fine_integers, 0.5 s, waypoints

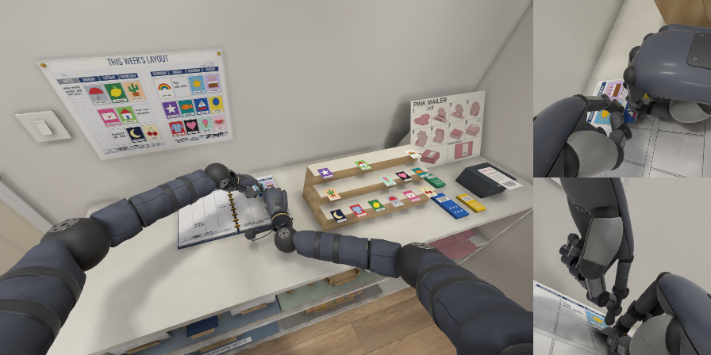R 658 -91 31, 76 10 -64, 65 -5 76, 0, tips 16 40 124, 17 50 125, 6 45 63, -10 43 56, -22 42 50. L 650 -30 32, 2 -2 -100, -74 67 -3, 0, tips 33 -78 94, 29 -110 122, 6 -41 64, -10 -37 59, -22 -38 54. Base. Head -9 42. Camera 133 -13 606, 73 -11 -67, -15 -99 0
65754,-9149,3112,17481,17333,9131,0,1571,4015,12379,1677,5038,12527,646,4501,6282,-983,4289,5583,-2190,4192,5046,64985,-2982,3244,-12655,28612,-481,0,3258,-7790,9446,2853,-10970,12157,570,-4060,6403,-966,-3731,5867,-2219,-3795,5426,0,0,0,-1553,7345

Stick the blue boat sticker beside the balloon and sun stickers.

65749,-9134,3111,17478,17437,9030,0,1870,5403,11882,1796,4322,12283,648,4504,6274,-994,4311,5577,-2155,4194,5037,64187,-2150,-125,-12843,28529,-495,0,3245,-7768,9466,2849,-10985,12151,573,-4062,6393,-966,-3734,5858,-2194,-3753,5477,0,0,-1,-1545,7346
